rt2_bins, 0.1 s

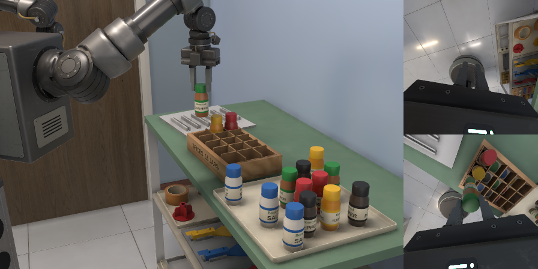R 492 -394 997, 0 0 -100, -2 -100 0, 36. L 527 168 931, 0 0 -100, 19 -98 0, 16. Base. Camera -790 -868 1375, 87 32 -36, 34 -94 -2

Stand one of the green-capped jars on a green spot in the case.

0 128 128 126 128 128 128 183 128 128 128 128 128 128 217 128 128 128
